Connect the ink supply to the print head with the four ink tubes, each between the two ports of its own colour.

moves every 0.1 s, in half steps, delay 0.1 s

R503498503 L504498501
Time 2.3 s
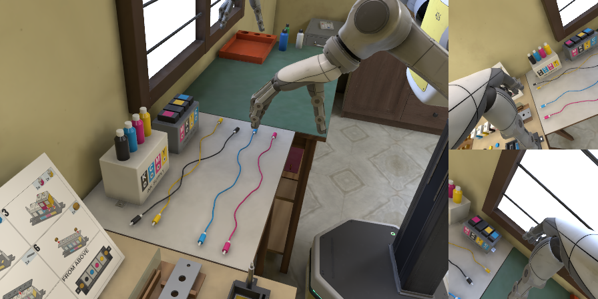C535 R516593549500600500402500518104t509490633i525612635m507613635r489613631e583552621 L536593409500600500598500482104t509510633i525388635m506387635r489387631e627576355

B500503500
B501510500
R502498498 L502498500 B503521500
B504532500
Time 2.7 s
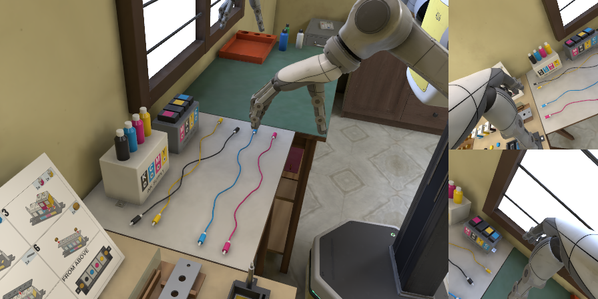C535 R516593547500600500402500518104t509490633i525612635m507613635r489613631e583552619 L536592407500600500598500482104t509510633i525388635m506387635r489387631e627576353

B505541500
B506549500
B507555501
B507559501
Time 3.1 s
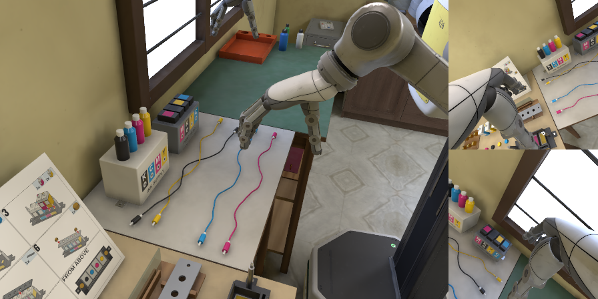C535 R510593529500600500402500518104t509490633i525612635m507613635r489613631e578552604 L530593389500600500598500482104t509510633i525388635m506387635r489387631e622576338

B507561500
B507563500
B507561500
B507558501
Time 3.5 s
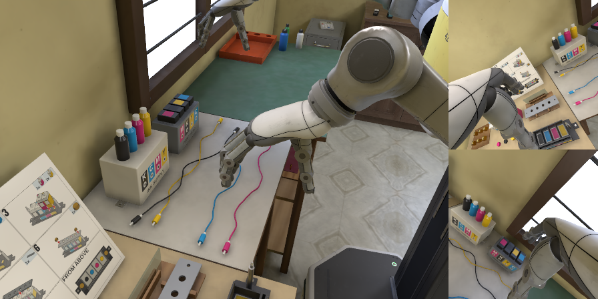C535 R502593503500600500402500518104t509490633i525612635m507613635r489613631e570552579 L522593363500600500598500482104t509510633i525388635m506387635r489387631e614576313

B507553501
B506546500
B504538500
B503528500
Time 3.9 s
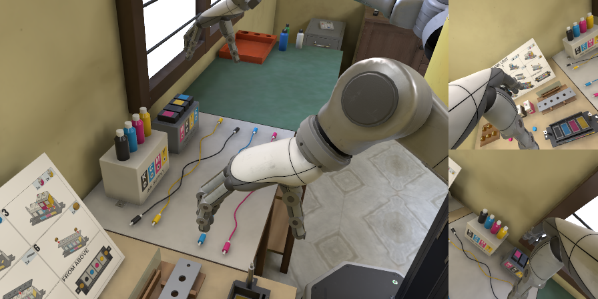C535 R495593482500600500402500518104t509490633i525612635m507613635r489613631e563552557 L515593342500600500598500482104t509510633i525388635m506387635r489387631e608576291

B502518500
hold
hold
hold
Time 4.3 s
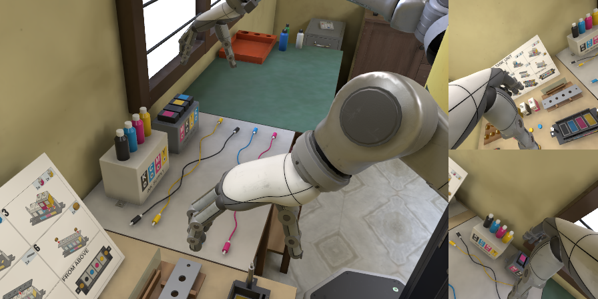C535 R494593476500600500402500518104t509490633i525612635m507613635r489613631e561552549 L514593336500600500598500482104t509510633i525388635m506387635r489387631e605576283

B500501500 E491500
E468500
E435501
E405502
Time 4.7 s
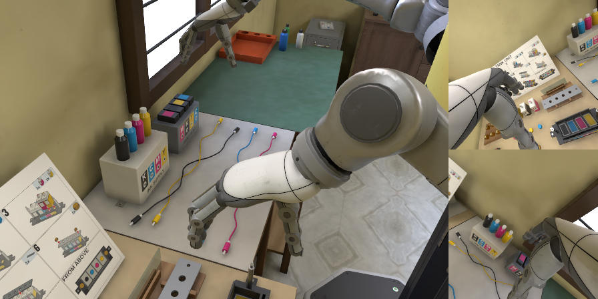C535 R494593476500600500402500518104t509490633i525612635m507613635r489613631e560552548 L514593336500600500598500482104t509510633i525388635m506387635r489387631e605576283

E391502
E397502
E423501
hold
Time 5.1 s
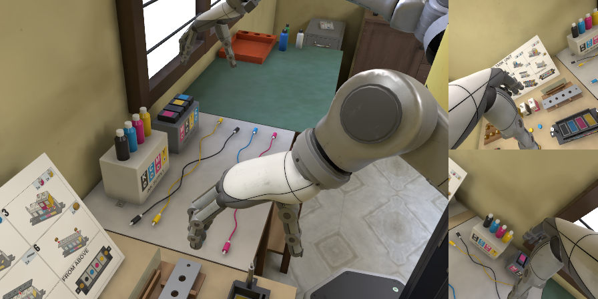C535 R494593477500600500402500518104t509490633i525612635m507613635r489613631e561552549 L514593337500600500598500482104t509510633i525388635m506387635r489387631e605576283

hold
hold
hold
hold
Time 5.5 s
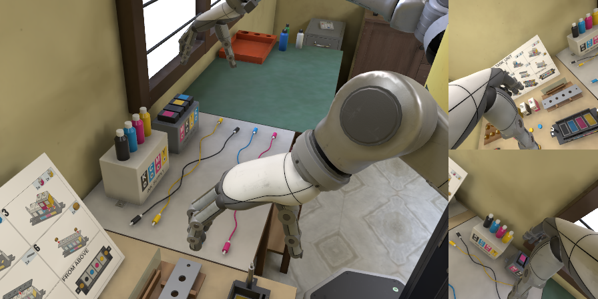C535 R494593476500600500402500518104t509490633i525612635m507613635r489613631e560552548 L514593336500600500598500482104t509510633i525388635m506387635r489387631e605576283

hold
hold
Lm500501500
Li497500500m499516499r500509501
Li494500500m498543486r499540495
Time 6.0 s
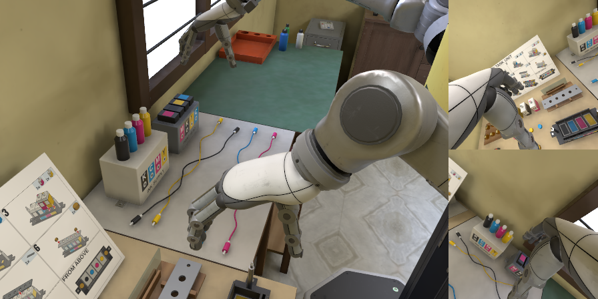C535 R494593476500600500402500518104t509490633i525612635m507613635r489613631e560552548 L514593336500600500598500482104t509510633i525388635m506389635r489387631e605576283

Li493500500m500557462r500565467
Li495500500m502543450r501554447
Lm502519464r502524454
hold
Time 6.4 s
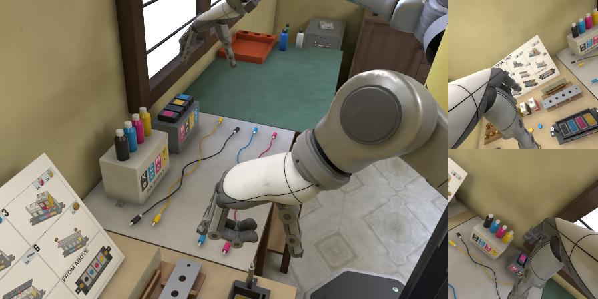C535 R494593476500600500402500518104t509490633i525612635m507613635r489613631e560552548 L514593336500600500598500482074t509510633i517388634m507451589r489457588e605576283

Lm500500495r500501492
Lm500500498r500499495
Rm500499500 Lr500499496
Ri498500500m499487501r500493501
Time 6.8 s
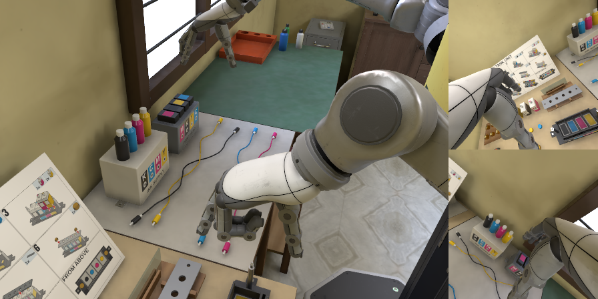C535 R494593476500600500402500518104t509490633i525612635m507613635r489613631e560552548 L514593336500600500598500482074t509510633i517388634m507453580r489457573e605576283

Ri495500500m498454486r499465497
Ri493500499m499444464r500436470
Ri494500499m501456452r500443450
Rm501482466r503473449
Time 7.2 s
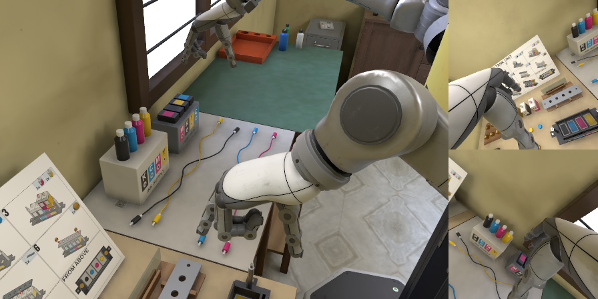C535 R494593476500600500402500518078t509490633i519612635m505557608r487556613e560552548 L514593336500600500598500482074t509510633i517388634m507453580r489457571e605576283

Rr501495471
Rm501499493
Rm501500495r500501497
R506500509496504500500t501505501i500491502 L504498505501502502500t501495501i500507501
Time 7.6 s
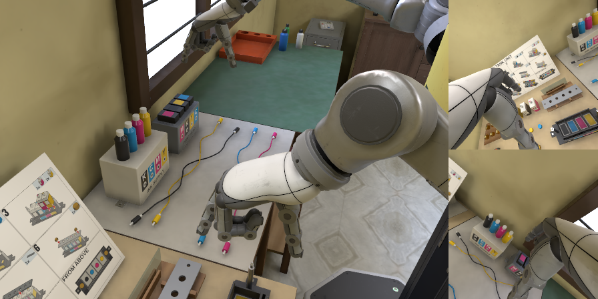C535 R494593476500600500402500518074t509490633i516612634m507547583r489543572e560552548 L514593336500600500598500482074t509510633i517388634m507453580r489457571e605576283

R511502521487510499500t501508501i500488502 L502500510502504506500t501492501i499511501
R514506540475518497500t502510500i500487501 L498506516501508508500t502490500i500512500
R513514553465526495500t502510500i500489500 L489512522503510512500t502490500i500510500
R510520563456530492500t502510500i500490500 L482518525503514514500t502490500i500510500
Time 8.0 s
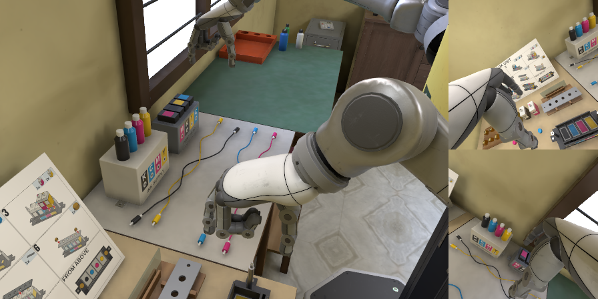C535 R495594481501599488404504527056t510500634i517598636m507547580r489544572e564554553 L513594338496600501597504478057t510500634i516401635m507453580r489457571e606578283

R510524567449534491500t502510500i500490500 L476522527504516516500t502490500i500510500
R513526568446534490500t502510500i500490500 L475524530503516518500t502490500i500510500
R516526565445534488500t502510500i500490500 L476524531503514518500t502490500i500510500
R517526562443534489500t502510500i500489500 L477522533503514518500t502490500i500511500
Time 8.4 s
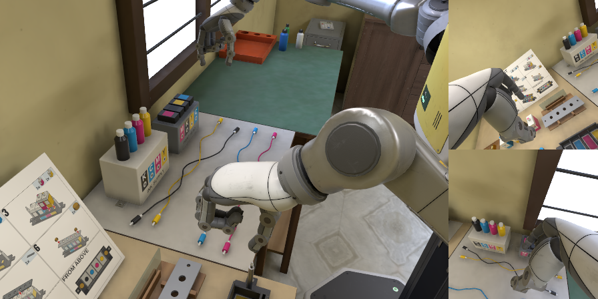C535 R497599493501588452414525544037t512513634i517585636m507547580r489544572e576565567 L507599344485599505593516468037t512487634i516414635m507453580r489457571e605585284

R515526559443532489500t502509500i500489500 L478522535504514520500t502491500i500511500
R514526555443532489500t501508500i499494499 L476522538502514521500t501493500i500510500
R514524550443532489500t501508500i499495499 L476522538501514519500t501493500i500504500
R515524548444530490500t500501500i500498500 L476520538501514519500
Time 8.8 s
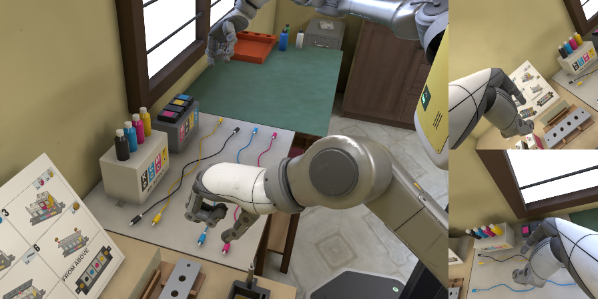C535 R500603503492562422428551548020t514524634i516573635m507547580r489544572e591577578 L501604352472596509587529459020t514476634i517427635m507453580r489457571e603593286

R517522543442530491500t500510498i502486497m500500499r500500498 L477520540499514520500t500489498i501513497m500500499r500500499
R518520538442530491500t500499500i500500501m499500500r500500499 L478518541499512520500t500501500i500501500m500499500r501500500
R518520534442532489500t500502501i499502501 L479518543498512522500t500500501i499499501r501500500
R517520530442532489500t500507499i501495499 L480518545498510522500t500496499i500503499r500499500
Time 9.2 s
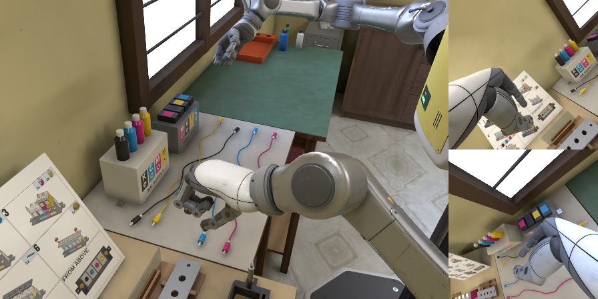C535 R502606512475527407443573536013t515529634i517568635m507547580r489544570e607588583 L495608361460591511577540451012t515471634i517432635m507453580r490457571e599602289

R517518526444532490500t501503500i500502500r500500501 L481518544498510520500t502474492i504525491m500501497r499499497
R516518524444532490500 L480516547496508521500t500499500i500498500m500501500r499500500
R516516519444532490500 L481516549494508522500r500501501
R516514517445534492500 L482518551493506520500t498511503
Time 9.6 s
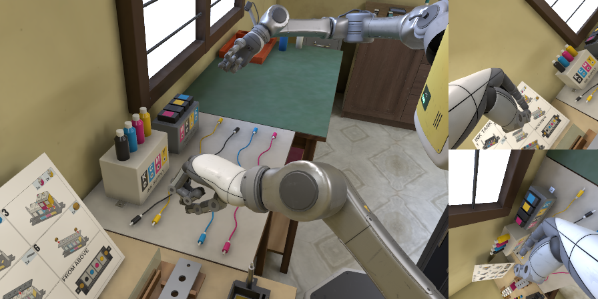C535 R504609518453492412456588515010t516532634i517569635m506547580r489544571e620600584 L490612371448584512567549444000t517462632i518438633m507453579r489456570e595614296

R514512514445536492500 L482516551491504521500i499495501
R514512514447536491500 L483516552491502521500
R513510512446538490500 L483518554489500520500
R512512513448540489500 L483520554488496518500
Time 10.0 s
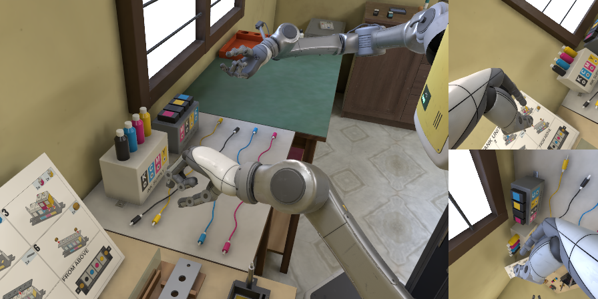C535 R506610523431465436462592490011t515531634i517570635m506547580r489544571e631611582 L485615382436576508558555439011t515469634i517430635m507453580r489457571e589626306

R510514513451540490500 L483522554487494516500
R508514514451540490500t500499500 L484524556486492514500
R506516515451542490500e475420530 L484526556486488512500
R505518517452544489500e464428523 L483528554485484511500
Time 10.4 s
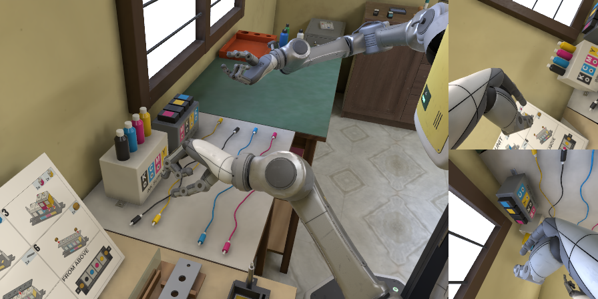C535 R506613527415454475463587467012t515531634i517570635m506547580r489544571e636608583 L481620393428569497555555437012t515469634i517430635m507453580r489457571e584638320

R503526523454546488500 L483532552483482507500
R501532523454548488500 L484536550482482503500
R498536522457548490500 L483538548483480500500
R497542519456548492500 L484542545484480498500
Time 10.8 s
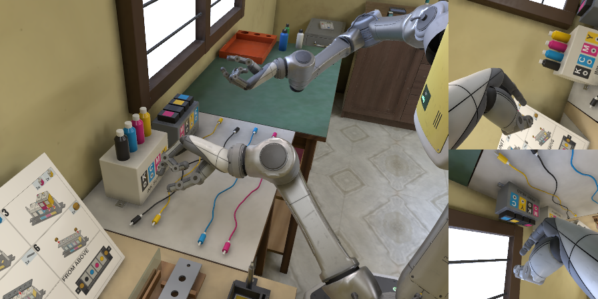C535 R506620534410460520456576452012t515531634i517570635m506547580r489544571e630601585 L477627404427565479561549437012t515469634i517430635m507453580r489457571e579648338

R493546516455548495500 L485546543483478496500
R492548516455550497500 L486546540483478494500
R491548515457550500500 L485546538484480493500
R491548510458550502500 L486546534485480491500
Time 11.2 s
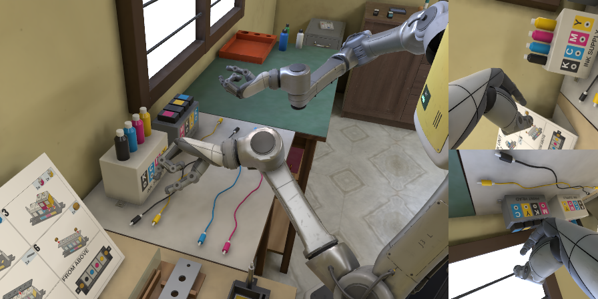C535 R505631540423477560441562448012t515531634i517570635m506547580r489544571e624616578 L473637412434563460572539443012t515469634i517430635m507453580r489457571e575652356

R491548510457550505500 L486546529487480490500
R489548509458550508500e461578421 L487544527487482490500
R488548507460552512500e460570417 L488544524487484490500
R488546507459552515500e458564413 L490544523488484487500e475488545
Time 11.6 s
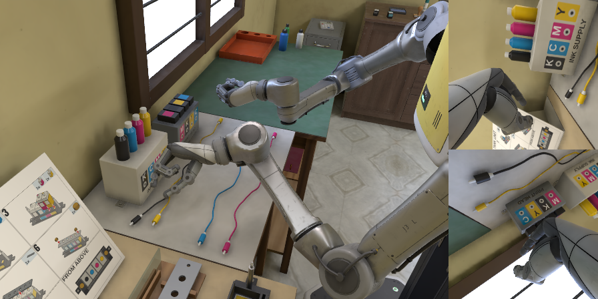C535 R504642544451497587421543457012t515531634i517570635m506547580r489544571e617634563 L470647418445563445582528450012t515469634i517430635m507453580r489457571e571652370

R490546506459550515500 L490542523488486487500e465480536
R490544506459550517500 L489540522489486489500e459474527
R490542506463550520500 L490538519489486489500e459470526
R489542505463552521500 L490538517488486487500e463472532
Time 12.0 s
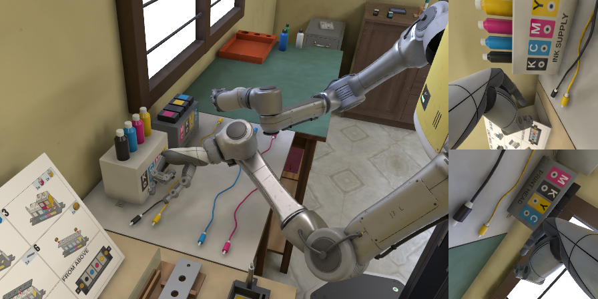C535 R503654546484521596405523479012t515531634i517570635m506547580r489544571e609645546 L468656423456561434589517458012t515469634i517430635m507453580r489457571e565649377

R490540506463550521500 L490536517490486487500e472478544
R491540506465548521500 L492534516491488489500
R493536505470544521500 L493532516491490489500
R495530504475538519500 L496526510494490490500
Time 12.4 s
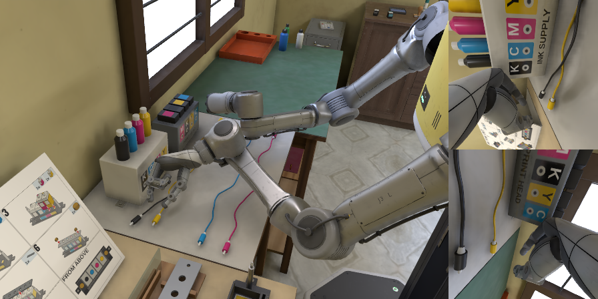C535 R502664548513545588401507511012t515531634i517570635m506547580r489544571e601650531 L467665426469559425594506466012t515469634i517430635m507453580r489457571e559644386

R497522503482530514500 L497518508494492491500
R499512503489518509500 L500510506
R500504500493508505500 L501504502
R502500499499502503500 L502500499
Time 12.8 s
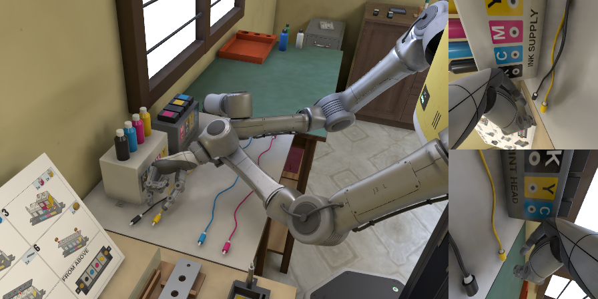C535 R502669548524557579404501529012t515531634i517570635m506547580r489544571e597651523 L466668428475557422595500470012t515469634i517430635m507453580r489457571e557642393

hold
hold
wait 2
R504496498
R504494498
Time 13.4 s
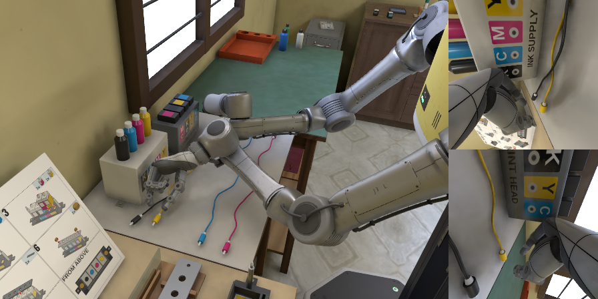C535 R502669548524557578404500529012t515531634i517570635m506547580r489544571e597651523 L466669428475557422595500470012t515469634i517430635m507453580r489457571e557642393

hold
hold
hold
R500510496 L502510495499498498500
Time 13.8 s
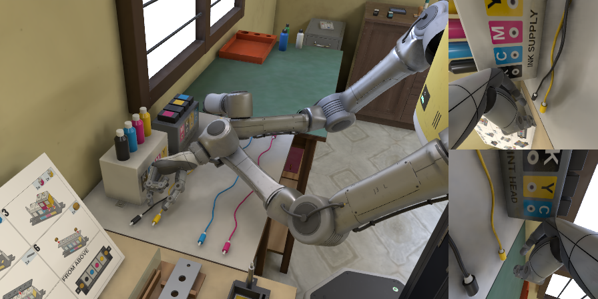C535 R502668548524557578404500529012t515531634i517570635m506547580r489544571e597651523 L466668428475557422595500470012t515469634i517430635m507453580r489457571e557642393

R500524494 L501524493
R500534496500502500500 L500534496
R499536498 L501534497
R499530498 L501530497
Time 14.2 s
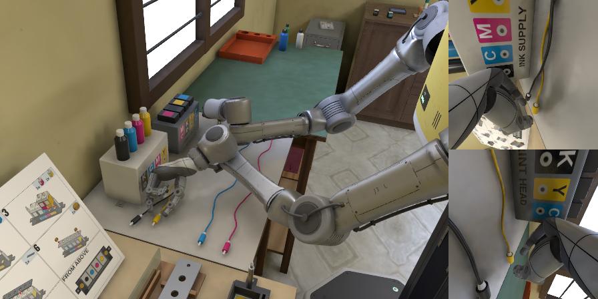C535 R502674547525557578405500530012t515531634i517570635m506547580r489544571e597652522 L466674427476557421596499471012t515469634i517430635m507453580r489457571e558642393

R502522499t500501500i500498500 L501522497t500499500i500501500
R502512499t501504500i500495500 L502512499t501495500i500504500
R502506499i500495500 L502506499
Rt500503501i500495500 Li500504500
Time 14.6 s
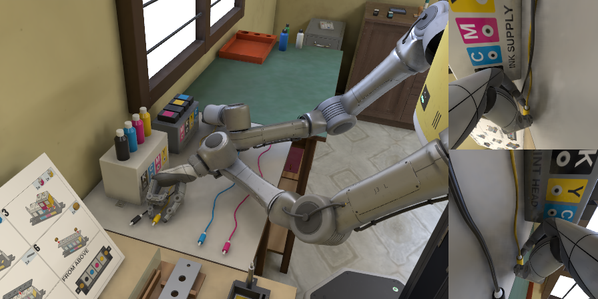C535 R501679547525557578405500530008t516533634i517567636m506547580r489544571e597652521 L466679427476557421596499471008t516466634i517432635m507453580r489457571e559643394

Rt501503501i501494500 Lt500497500i500504500
Rt501504500i501493499 Lt501497500i501505500
Rt501506500i501492500 Li501506500
Rt500502499i500496499 Lt501497500i501507499
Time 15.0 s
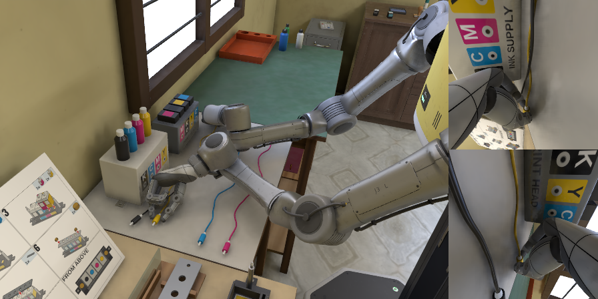C535 R501679547524557578405500530004t516536635i517564636m506547580r489544571e597652520 L466679427476557422596500470003t516463634i517434636m507453580r489457571e559643394

Rt501511497i502489496m500500499r500500499 Lt500497499i501507498
Rt502520492i504479490m501500496r500500497 Lt501487495i503515494m500500497r500499498
Rt503527489i505474486 Lt502478491i504524490r500500497
Rt502525490m500500497r500500497 Lt503476490i505525489m500500496r500500497
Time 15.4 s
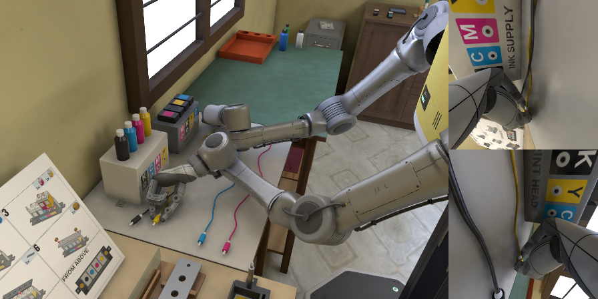C535 R501679547524557578405500530000t517538634i517562636m507547578r489544569e597652520 L466679427476557422596500470000t517461634i517437636m507453578r489456570e559643394

R504496498500498500500t502525490i505473488m500500497r500500497 L506498498500502500500t502477491m500500497r500500497
R507478495498488501500t502524491m500500497r500500497 L519486494500512500500t502477491m500500497r500500497
R510454492500476500500t502525490m500500497r500500497 L536470494500524500500t502477491m500500497r500500497
R514438481500460500500t501518494i503479492m500500497r500501497e542500550 L549454504500540500500t502479492i504522491m500500497r500499497
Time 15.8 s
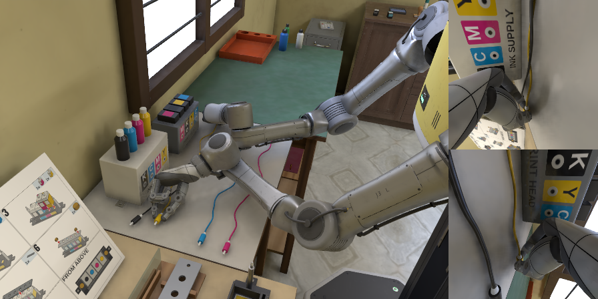C535 R501676547520558579403500524000t517538634i517562636m507548574r489544566e599653522 L468677427471557423594499465000t517461633i517437635m507453574r489456566e560645391

R513436469500446500500t501515495i503482493m500500497r500501497 L552446522500552500500t502477491i505524490m500500497r500499497
R507446454500440500500t502518494i504480492m500500497r500501497 L546446550500558500500t502477491i505524489m500500497r500499497e508506436
R498456442500440500500t502521493i504478491m500500497 L540452577500560500500t502477491m500500497e493496457
R492466432500440500500t503523491i504475489m500501497r500501498 L533460592500560500500t502477490m500499497r500499498e484488476
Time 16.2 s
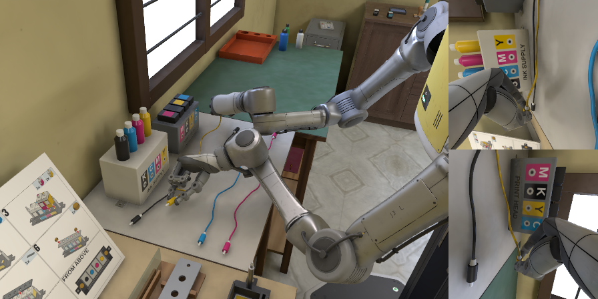C535 R502664539488557581401499486001t516538634i519562636m507548570r489545562e609653533 L477666435445557439574500433000t517461633i517438635m507453571r489455562e565649376

R490474428499438498500t503526490i504473488r500502499 L528468601499560498500t502477491
R489482435500438500500t503526490 L520476596500560500500t502476491r500498499
R488492444498440501500t503526490 L512486588502562499500t502477491
R485504459498438501500t503526490 L503500570502562499500t502476491
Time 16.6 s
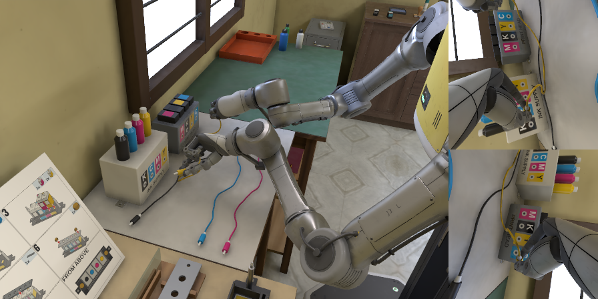C535 R498659525455557569416500445001t516538634i517562636m507549568r489547560e614649543 L481661456424557467539499408000t517461634i517438635m507452568r489453560e561646372

R482516471499438498500t503526490 L493510552502562499500t502476491
R481526486499438498500t503526490 L483520533502562499500t502476491
R480528499497438499500t503526490 L477524518501562497500t502476490
R481524508498446501500t503526490 L473518507501554497500t502476490
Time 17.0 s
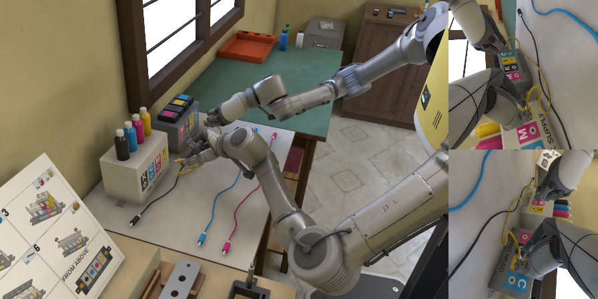C535 R493663519430557543448501414001t516538634i517562636m507549568r489547560e616639558 L479664468418557503496498400000t517461634i517438635m507452568r489453560e553638364

R482514514498460501500t503526490 L472510501502540499500t502476490
R484508513497478499500t503526490 L476504499502524499500t502476490
R484500509t503526490 L481500501t502480492i504521491m500500499
R491498504t502523492i504477490 Lt501482493i503518493
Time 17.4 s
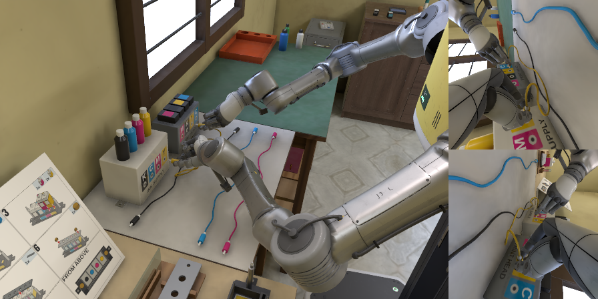C535 R489667520422557525470500405001t516538634i517562636m507549568r489547560e612624570 L474667470421557523471499404000t517461634i517437635m507452568r489453560e544625357

R497496499500498500500t502515495i503484494 L497498499t501490497i502511497
Rt501512496i501487495 Lt501490497i502510497
Rt501512496i499486495 Lt501490497i502511496
Rt502513496i501487495 Lt501490497
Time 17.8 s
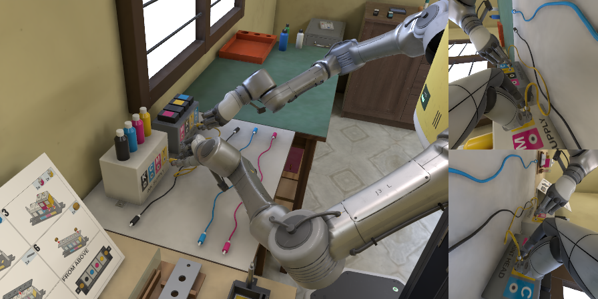C535 R488666520422557524471500404002t516537635i518562636m507549568r489547560e611622570 L473666471421557523471499404001t517462634i517437636m507452567r489453560e542624358

Rt502513496
hold
R499500498501504502500 L501498497503500503500
R495500498502506504500 L498498496504502505500
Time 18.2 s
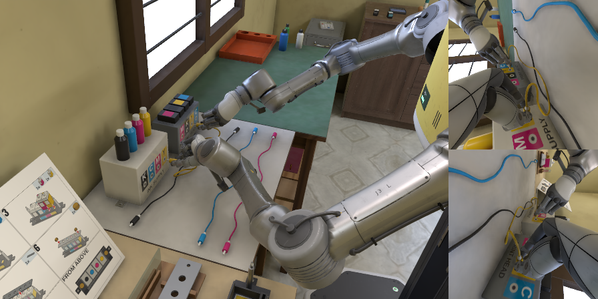C535 R488666521422557524471500404002t516537634i518562636m507549568r489547560e611622570 L473666471421557523471499404001t517462634i517437635m507452567r489453560e542624358

R493500499 L497500497504502505500
R492498501501502502500 L494498500
R492498501 L493498503
R494496500 L493496503
